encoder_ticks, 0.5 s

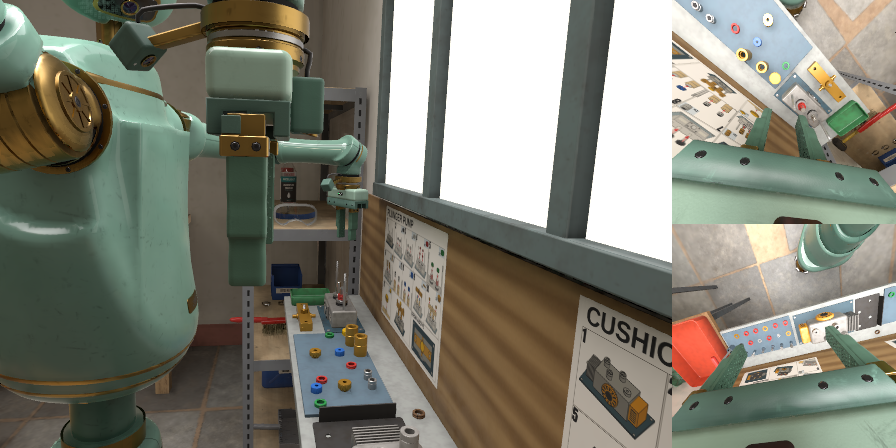R joints 17 137 -17 130 150 -76 40, 276 -401 414, 0 0 -100, 0 100 0, 110. L joints 82 69 -81 95 120 -108 94, 450 421 270, 0 1 -100, -54 84 1, 35. Torso joints 435. Base. Camera 299 -715 480, 11 98 -16, 99 -10 3
2243,3602,1855,3527,3754,1178,2498,110,2985,2829,1123,3132,3415,817,3113,35,435,0,0,2048

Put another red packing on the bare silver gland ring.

2243,3601,1854,3528,3754,1178,2498,110,2960,2708,1080,3224,3353,868,3133,35,436,0,0,2048
